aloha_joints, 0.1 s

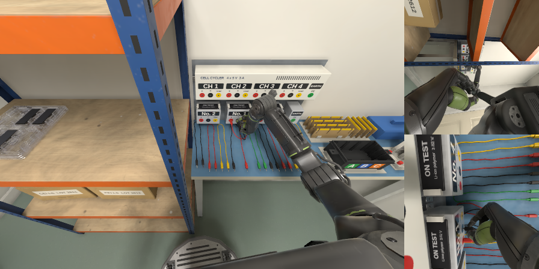R joints 39 31 -26 82 37 -86 155, 611 -279 77, 70 43 -57, -32 -52 -79, 0, tips 12 36 124, 17 55 124, 7 45 63, -10 43 56, -22 42 51. L joints -45 13 12 76 145 -104 -17, 68 212 47, -6 -75 66, -96 22 15, 10, tips 15 -34 125, 21 -59 126, 4 -59 126, -13 -60 122, -28 -62 109. Torso joints 442. Base. Head -9 49. Camera 95 -12 609, 66 -10 -75, -15 -99 0
[-0.786, 0.219, 0.217, 1.334, 2.526, -1.822, -0.300, 0.10, 0.015, -0.034, 0.125, 0.021, -0.059, 0.126, 0.004, -0.059, 0.126, -0.013, -0.060, 0.122, -0.028, -0.062, 0.109, 0.677, 0.545, -0.461, 1.434, 0.647, -1.500, 2.709, 0.00, 0.012, 0.036, 0.124, 0.017, 0.055, 0.124, 0.007, 0.045, 0.063, -0.010, 0.043, 0.056, -0.022, 0.042, 0.051, 0.442, 0.000, 0.000, 0.000, -0.149, 0.849]

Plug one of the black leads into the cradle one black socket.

[-0.786, 0.219, 0.217, 1.335, 2.526, -1.821, -0.300, 0.10, 0.015, -0.034, 0.125, 0.021, -0.059, 0.126, 0.004, -0.059, 0.126, -0.013, -0.060, 0.122, -0.028, -0.061, 0.109, 0.726, 0.513, -0.469, 1.370, 0.642, -1.539, 2.726, 0.00, 0.023, 0.063, 0.113, 0.021, 0.031, 0.112, 0.007, 0.045, 0.063, -0.011, 0.043, 0.056, -0.022, 0.042, 0.051, 0.442, 0.000, 0.000, 0.000, -0.149, 0.848]
